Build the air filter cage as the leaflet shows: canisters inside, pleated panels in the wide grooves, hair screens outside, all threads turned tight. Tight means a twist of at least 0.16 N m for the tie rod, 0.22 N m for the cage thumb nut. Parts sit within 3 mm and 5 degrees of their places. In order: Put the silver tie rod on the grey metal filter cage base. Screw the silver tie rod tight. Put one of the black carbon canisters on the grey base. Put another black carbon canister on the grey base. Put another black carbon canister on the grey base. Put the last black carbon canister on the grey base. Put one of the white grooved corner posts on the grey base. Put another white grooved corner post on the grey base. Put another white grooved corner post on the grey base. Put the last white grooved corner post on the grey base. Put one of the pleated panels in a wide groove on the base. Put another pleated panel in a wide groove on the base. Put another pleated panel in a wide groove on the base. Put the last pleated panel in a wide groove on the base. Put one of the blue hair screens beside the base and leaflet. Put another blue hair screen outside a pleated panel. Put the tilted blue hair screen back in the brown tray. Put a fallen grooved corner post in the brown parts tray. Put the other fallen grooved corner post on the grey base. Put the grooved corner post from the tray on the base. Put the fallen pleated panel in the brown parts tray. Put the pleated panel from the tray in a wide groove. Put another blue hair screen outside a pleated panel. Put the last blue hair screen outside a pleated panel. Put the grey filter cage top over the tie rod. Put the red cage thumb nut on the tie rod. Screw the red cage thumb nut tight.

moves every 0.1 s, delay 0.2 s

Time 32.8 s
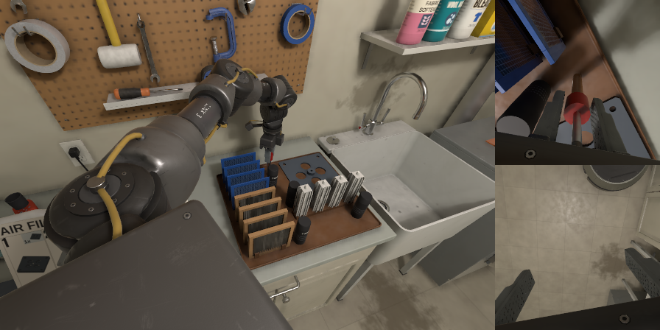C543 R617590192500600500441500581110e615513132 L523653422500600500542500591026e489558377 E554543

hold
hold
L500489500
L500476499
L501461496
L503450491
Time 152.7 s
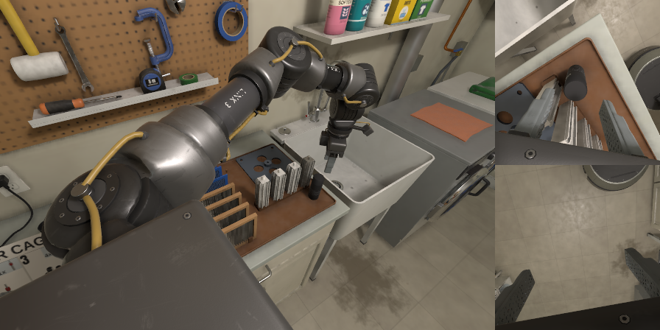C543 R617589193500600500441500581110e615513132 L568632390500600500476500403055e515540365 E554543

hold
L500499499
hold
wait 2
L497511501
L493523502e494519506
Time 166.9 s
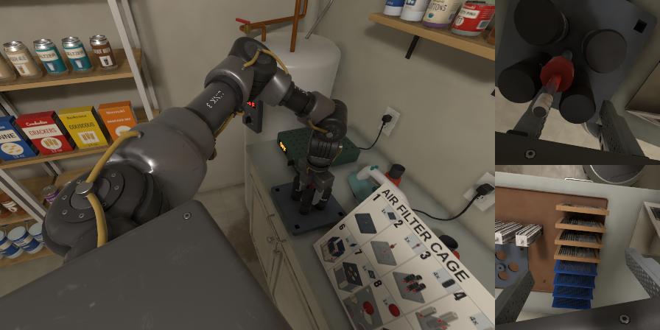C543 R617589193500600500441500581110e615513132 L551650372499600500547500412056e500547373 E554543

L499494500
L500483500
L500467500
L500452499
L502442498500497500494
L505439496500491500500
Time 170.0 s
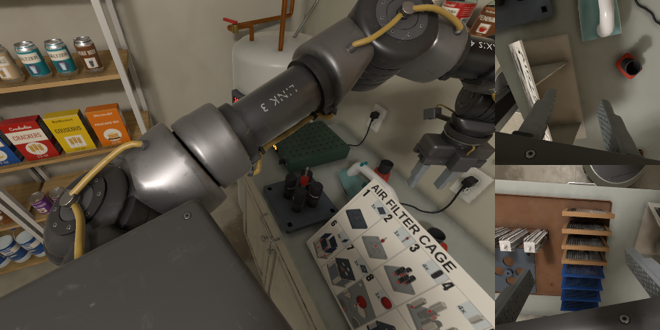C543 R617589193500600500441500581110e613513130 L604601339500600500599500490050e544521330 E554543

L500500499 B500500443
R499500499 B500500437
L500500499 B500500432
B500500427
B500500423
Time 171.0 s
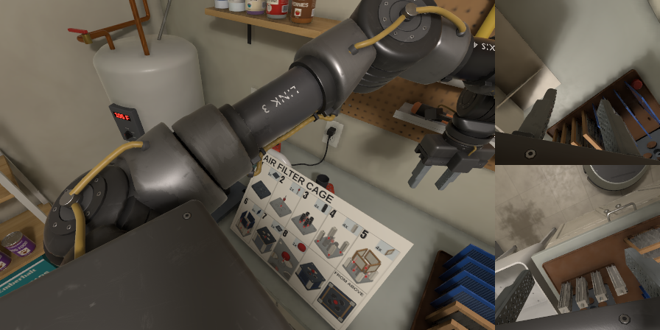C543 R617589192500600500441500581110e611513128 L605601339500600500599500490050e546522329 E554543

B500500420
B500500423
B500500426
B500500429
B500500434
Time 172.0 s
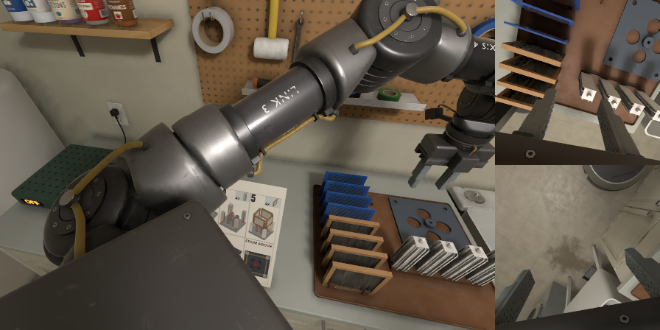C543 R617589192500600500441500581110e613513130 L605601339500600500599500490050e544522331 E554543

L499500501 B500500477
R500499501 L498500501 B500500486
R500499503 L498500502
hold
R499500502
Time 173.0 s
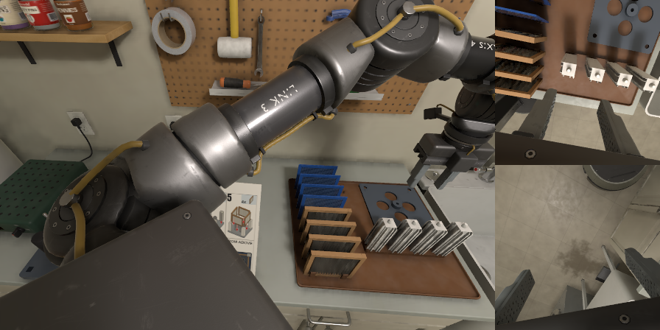C543 R617589193500600500441500581110e615513132 L604601340500600500599500490050e542522332 E554543

L490543505500498500500
L489549506500497500500
L490544504
L493530502499498500500
L496515500
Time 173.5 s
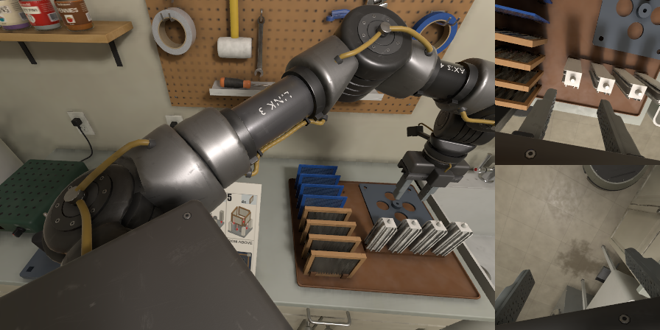C543 R617589193500600500441500581110e615513132 L600618341500600500600501493050e541533340 E554543

L498505500
hold
hold
hold
L500509498
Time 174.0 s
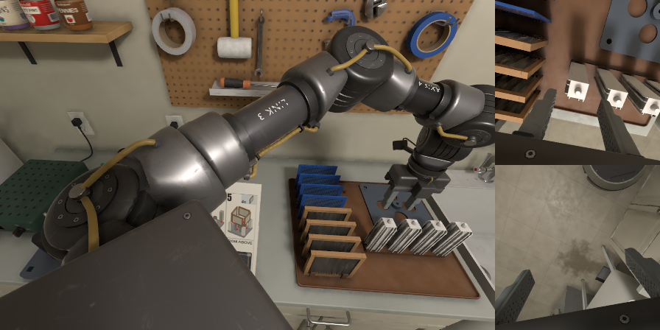C543 R617589193500600500441500581110e615513132 L599624342500600500600500494050e540535342 E554543

L500520495501500499500
L499533492
L499541492
L499544493
L500539497
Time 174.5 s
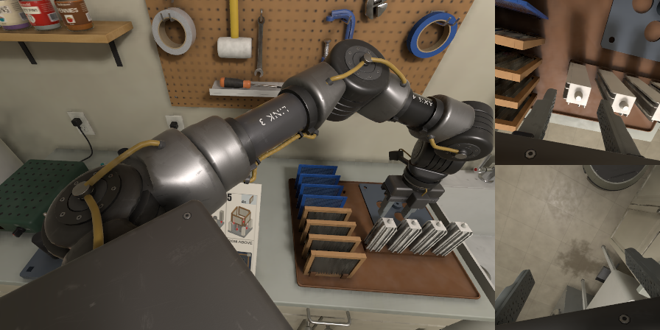C543 R617589193500600500441500581110e615513132 L599636339500600500600500494050e541543342 E554543

L500528499
L499519500
L499509500
hold
hold
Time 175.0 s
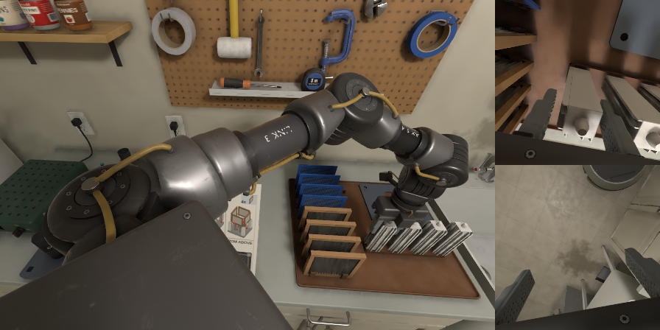C543 R617589193500600500441500581110e615513132 L599649338500600500600500494050e543553341 E554543

L500500500500500500474
hold
hold
hold
L500499500
hold
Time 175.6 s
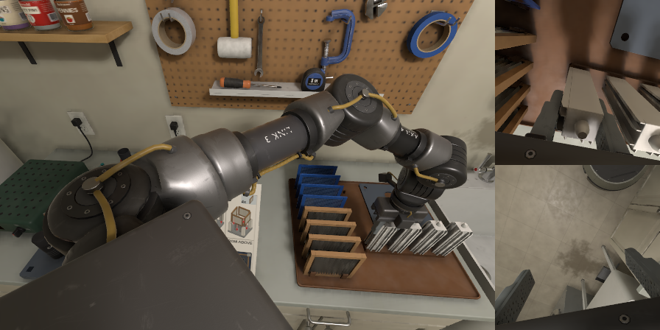C543 R617589193500600500441500581110e615513132 L599649338500600501600500494035e543553341 E554543

hold
L500487500e499488500
L500472500e497477503
L500454501e495467503
L499442500e494459501
L499436499e493458499
L499433499e493457496
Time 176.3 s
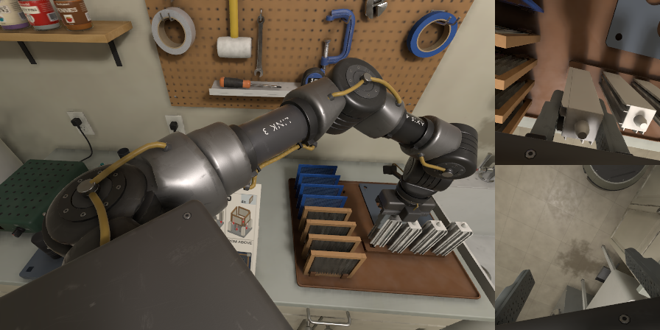C543 R617589193500600500441500581110e615513132 L599636338501600501600499494035e541540342 E554543

L499434500500502501500e493458492
L499435502500506501500e493457488
L496438506500516501500e489453485
L492439512499526500500e486453486
L486445521499532500500
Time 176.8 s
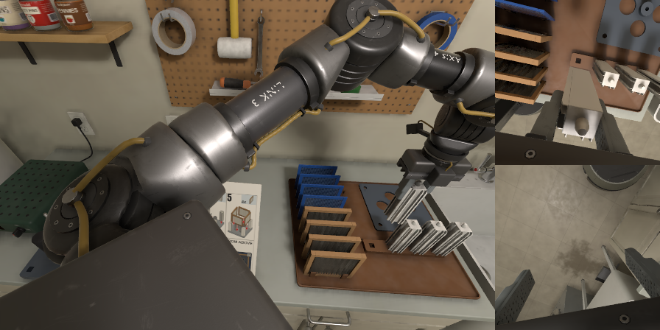C543 R617589193500600500441500581110e615513132 L598603339500600501599500488035e536518338 E554543

L480452531500535500500
L474463540500537500500
L470475546500537501500
L469486548500537500500e477489515
L471493546500536500500e480498519
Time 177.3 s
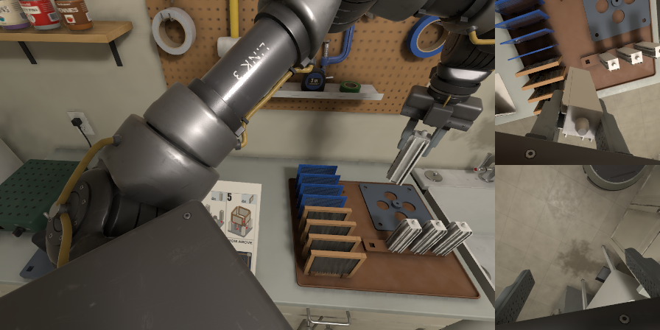C543 R617589193500600500441500581110e615513132 L589579353500600500575500434035e525501338 E554543

L477497535500529500500e486501515
L485499524501521501500e491501508
L493500511501512501500
L498500503
L500500499500501500500
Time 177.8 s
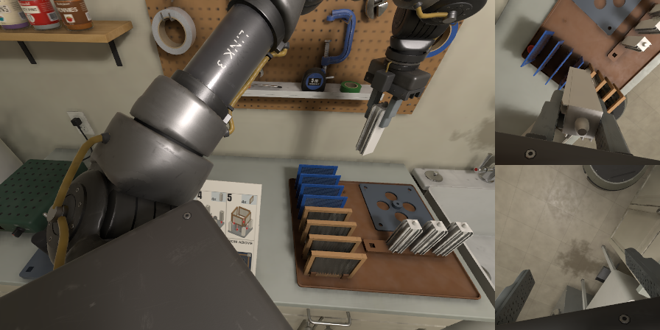C543 R617589193500600500441500581110e615513132 L578576371500600500534500406035e519500343 E554543

hold
hold
B500500502
B500500507
B500500516
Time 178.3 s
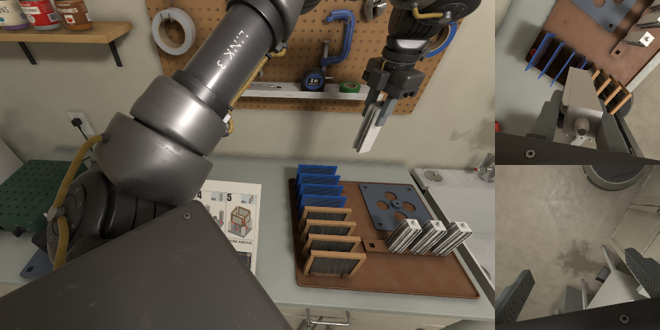C543 R617589193500600500441500581110e615513132 L577576371500600500532500405035e518500344 E554543

B500500525
L498500502 B500500533
R499499503 B500500541
B500500548
B500500554
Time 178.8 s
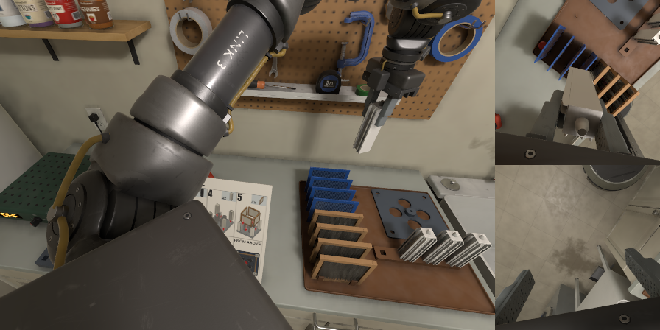C543 R617589193500600500441500581110e616513135 L577576371500600500532500405035e516500345 E554543

B500500560
L499499500 B500500565
B500500570
L498500501 B500500575
B500500577
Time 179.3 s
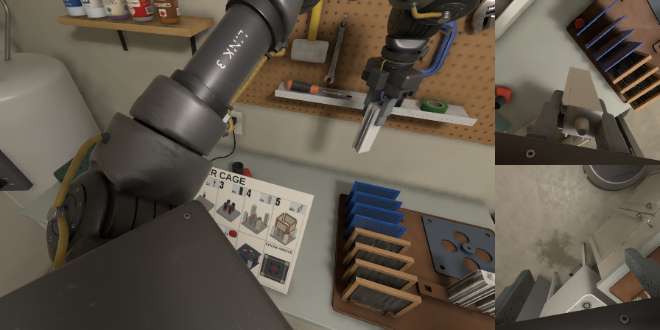C543 R617589193500600500441500581110e617513136 L577576372500600500532500405035e515500345 E554543

R499500501 B500500579
B500500581
B500500582
B500500582
B500500581
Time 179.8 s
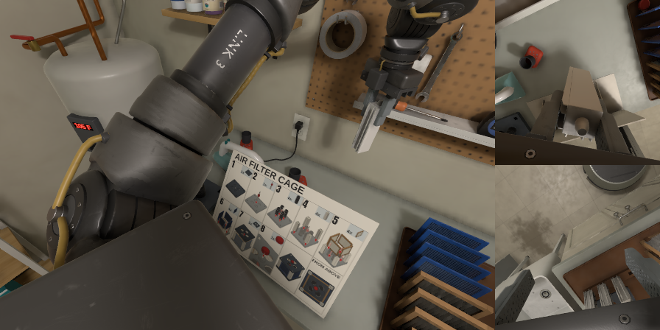C543 R617589193500600500441500581110e617513136 L577576372500600500532500405035e514500345 E554543

B500500580
B500500575
B500500572
B500500567
B500500561
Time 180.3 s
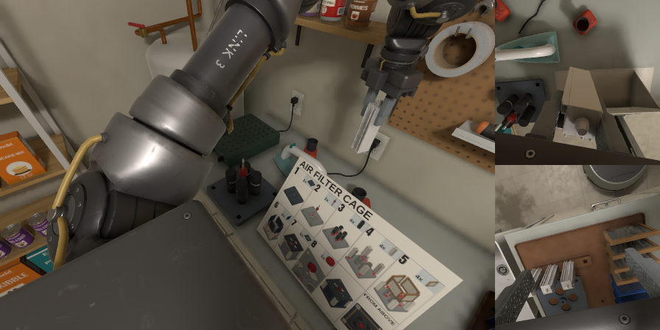C543 R617589193500600500441500581110e617513136 L577576372500600500532500405035e515500344 E554543

B500500556
B500500549
L501499499 B500500542
B500500534
R500500498 B500500526
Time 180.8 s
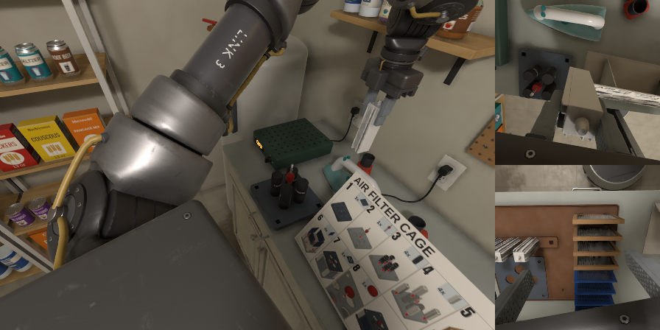C543 R617589193500600500441500581110e616513134 L577576372500600500532500405035e516500344 E554543

B500500518
R500500498 L501500498 B500500510
hold
hold
R500500499
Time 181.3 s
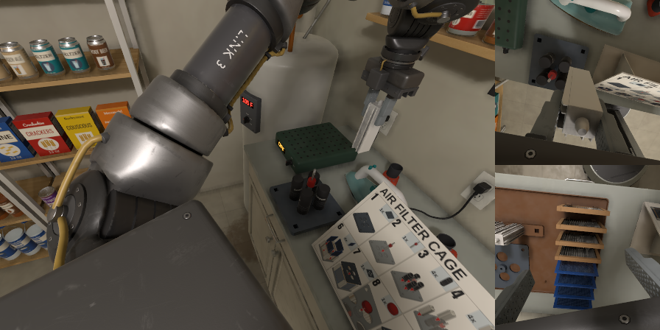C543 R617589193500600500441500581110e615513132 L577576371500600500532500405035e519500344 E554543

hold
hold
hold
L501511499
L502523498e501516513
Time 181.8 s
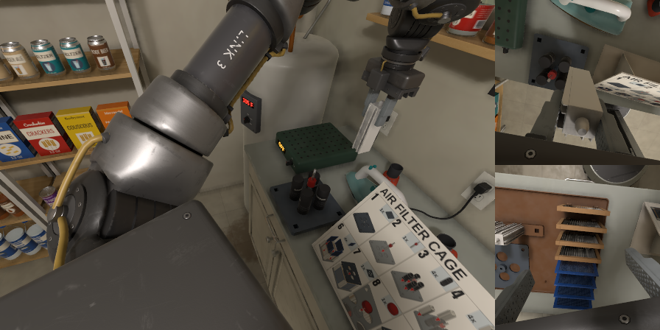C543 R617589193500600500441500581110e615513132 L577576371500600500532500405035e519500344 E554543

L504539498500501500500
L506550498500502500500
L506558497e505537519
L506559496500501499500e506539518
L505560496500501499500e506543517
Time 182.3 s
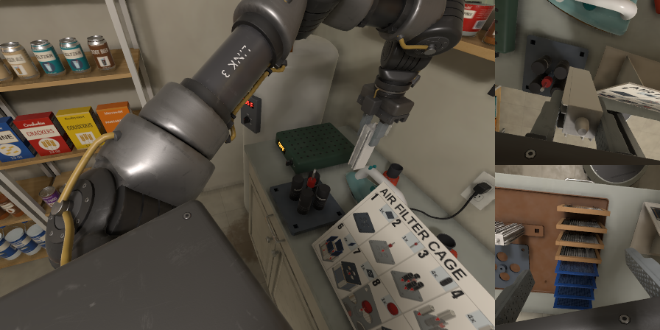C543 R617589193500600500441500581110e615513132 L580597370499600500531500405035e521513351 E554543

L504558497e507542513
L502560498e507542510
L501559500e507541507
L500555500e504543507
L500547500
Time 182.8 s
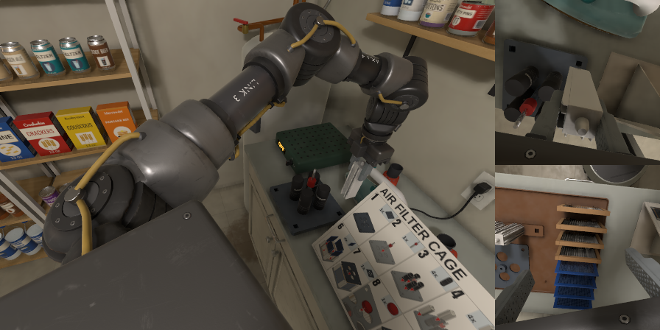C543 R617589193500600500441500581110e615513132 L581628369500600500530500405035e525535357 E554543

L499535500
L499522500
L500510499
hold
hold
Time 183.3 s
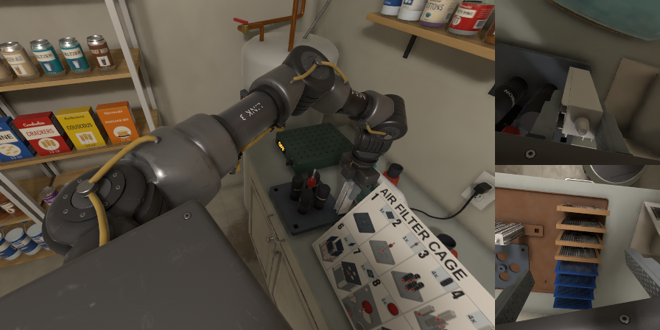C543 R617589193500600500441500581110e615513132 L581644369500600500530500405035e526547358 E554543

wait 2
L499500500
L499501500
L500503500
L500504500
L500505500
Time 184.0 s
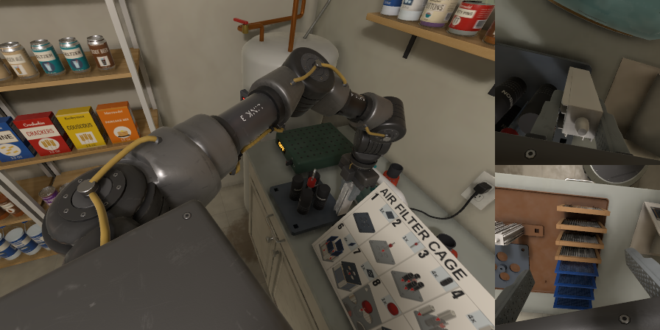C543 R617589193500600500441500581110e615513132 L581644369500600500530500405035e526548358 E554543

L500505500
L500505500
L500504499
L500504499
L500504500
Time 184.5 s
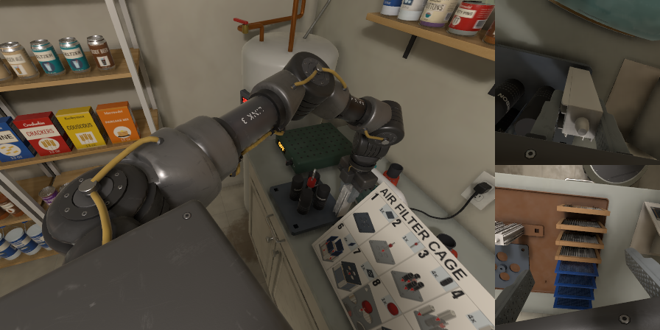C543 R617589193500600500441500581110e615513132 L581647369500600500530500405035e527549358 E554543

hold
hold
hold
L500500501
hold
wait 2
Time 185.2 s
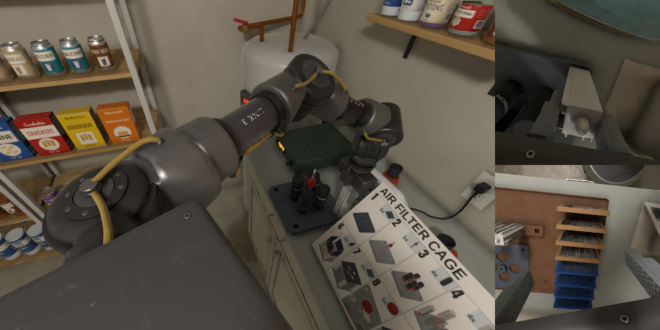C543 R617589193500600500441500581110e615513132 L581648369500600500530500405035e527550358 E554543

L500501500500500500515
hold
hold
hold
L500499500
L499491500
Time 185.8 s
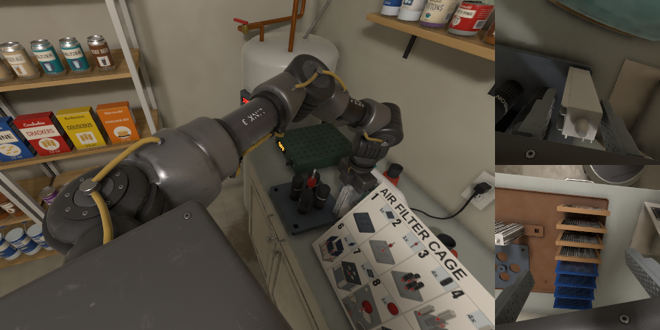C543 R617589193500600500441500581110e615513132 L581648369500600500530500405050e527550358 E554543

L499481500
L499466500
L499454499
L500446499500501500500
L500443499500502501500
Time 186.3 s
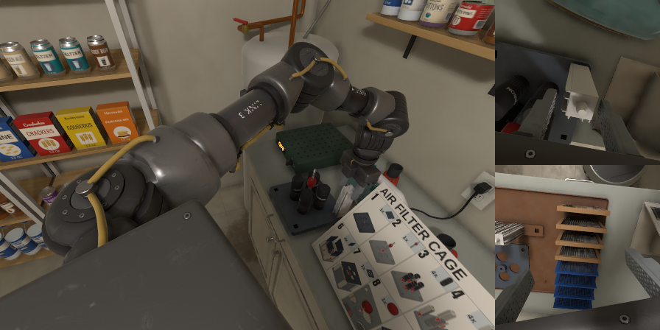C543 R617589193500600500441500581110e615513132 L581635369501600500530500405050e524542359 E554543

L500443500500503501500
L500445499500504500500
L499452492500504500500
L499460483500505501500
L499475479500504501500
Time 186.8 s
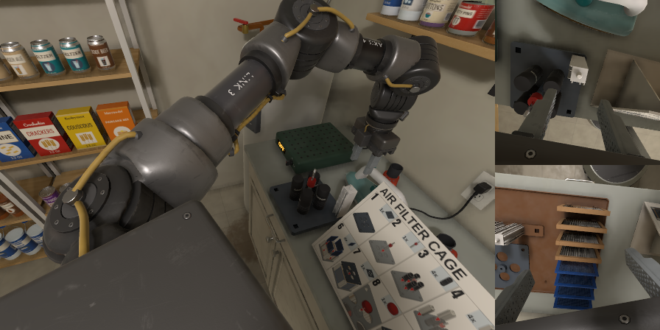C543 R617589193500600500441500581110e615513132 L581607368501600500525500403050e521524356 E554543

L499488479e498485494
L499497486499501500500e499491497
hold
hold
hold
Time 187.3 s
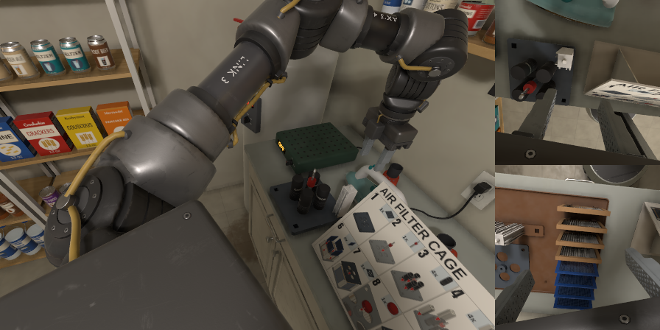C543 R617589193500600500441500581110e615513132 L581600360500600500521500402050e520517354 E554543

hold
B500500499
B500500495
B500500488
B500500481
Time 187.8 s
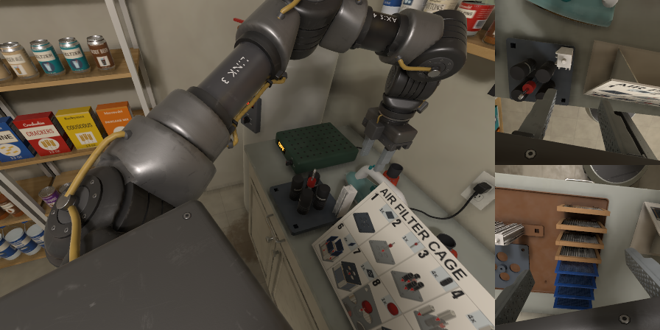C543 R617589193500600500441500581110e615513132 L581601360500600500521500402050e520518354 E554543

B500500474
R500500498 L501500499 B500500467
B500500461
L501499498 B500500454
B500500449
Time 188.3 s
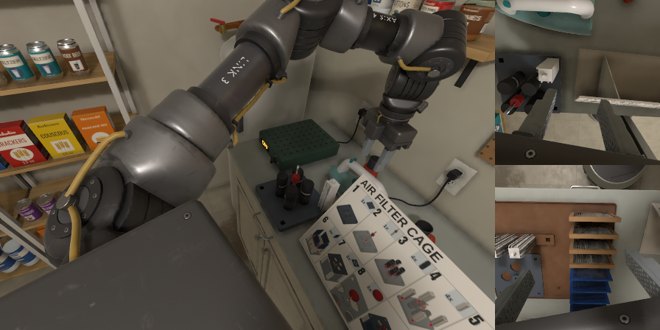C543 R617589192500600500441500581110e615513132 L581601360500600500521500402050e520518354 E554543

B500500443
B500500439
R500500499 B500500434
L500500500 B500500430
B500500427
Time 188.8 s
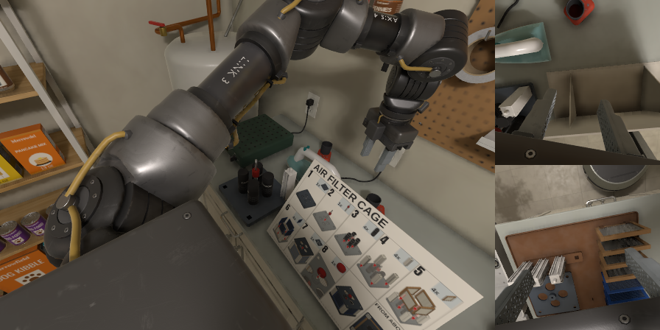C543 R617589192500600500441500581110e615513132 L581601359500600500521500402050e521517354 E554543

R499500499 L500500499 B500500423
B500500420
B500500419
B500500418
B500500417
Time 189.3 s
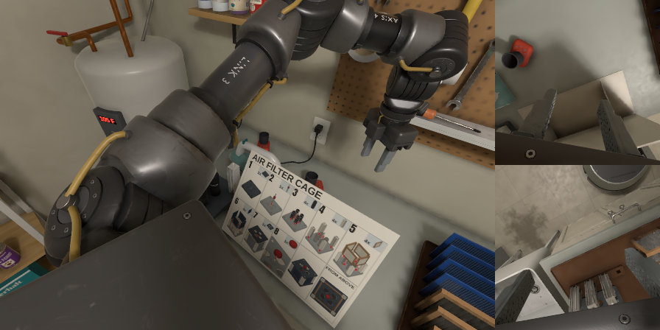C543 R617589192500600500441500581110e614513131 L581601359500600500521500402050e521518354 E554543

B500500415
B500500417
B500500417
B500500418
B500500421
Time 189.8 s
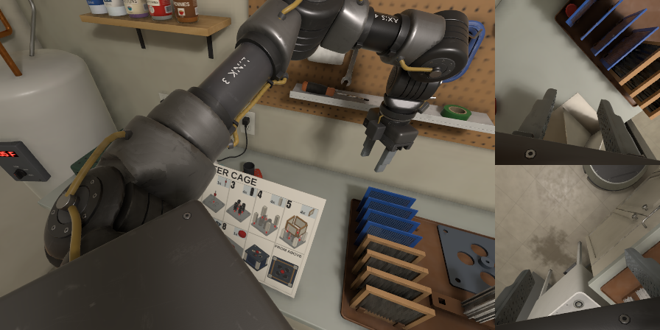C543 R617589192500600500441500581110e614513132 L581601359500600500521500402050e521518354 E554543

B500500424
B500500427
B500500430
B500500434
B500500440
